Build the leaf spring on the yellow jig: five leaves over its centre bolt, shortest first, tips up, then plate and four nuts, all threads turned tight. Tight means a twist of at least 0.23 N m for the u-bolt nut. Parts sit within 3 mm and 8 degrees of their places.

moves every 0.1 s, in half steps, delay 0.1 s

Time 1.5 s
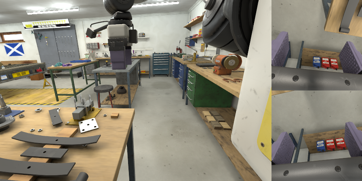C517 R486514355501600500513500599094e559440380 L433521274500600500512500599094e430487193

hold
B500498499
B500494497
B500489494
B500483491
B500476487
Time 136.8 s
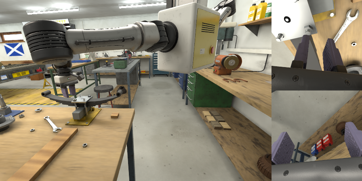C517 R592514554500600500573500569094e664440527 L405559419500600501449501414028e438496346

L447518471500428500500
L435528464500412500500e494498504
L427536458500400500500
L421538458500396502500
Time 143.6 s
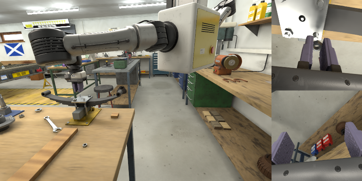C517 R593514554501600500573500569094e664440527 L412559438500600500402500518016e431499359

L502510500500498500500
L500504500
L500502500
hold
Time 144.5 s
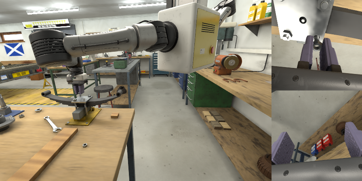C517 R592514554500600500573500569094e664440527 L412562438499600500401500514016e431499360

L500512500
L500508500
hold
hold
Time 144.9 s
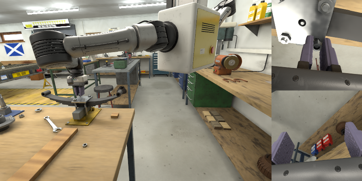C517 R593514554500600500573500569094e664440527 L412564438499600500401499514016e431500360

L500500500
hold
L500504500
L500506500
L500508500
L500506500500508500500
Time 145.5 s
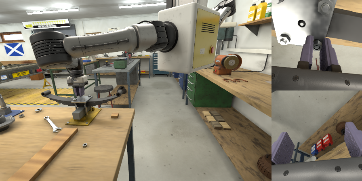C517 R593514554501600500573500569094e664440527 L412565438499600500401499514016e430500360

L500504500500546500500
L500502500500588500500
L500502500500610502500
L500502500500616502500
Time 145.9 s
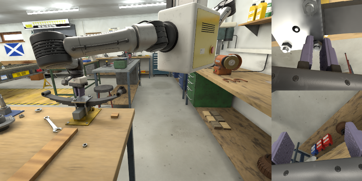C517 R592514554500600500573500569094e664440527 L412565438499600500414499551016e431501360

L498502500500618500500e498494504
L498502500500618500500
L498502500500616502500
L498502500500616502500
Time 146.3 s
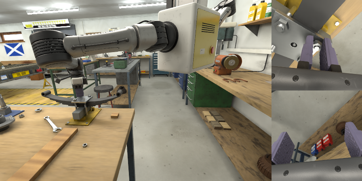C517 R593514554501600500573500569094e664440527 L412565438499600501479499598016e430500360

L498502500500616502500
L498502500500616500500
L498502500500616500500e498494504
L498502502500616502500
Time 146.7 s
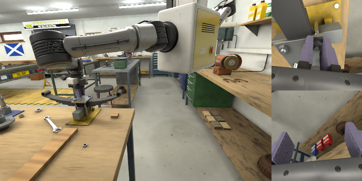C517 R593514554501600500573500569094e664440527 L412566438500600501557499582016e431500360

L498502502500618502500
L498502502500618502500
L498502502500616500500
L500502502500616500500
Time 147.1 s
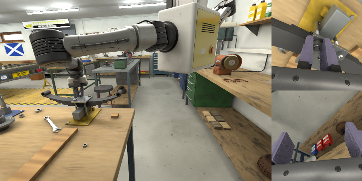C517 R593514554501600500573500569094e664440527 L412566438500600501599499514016e430499360

L500502502500616502500e498494504
L500502502500616502500
L500502502500616500500
L500502502500616500500
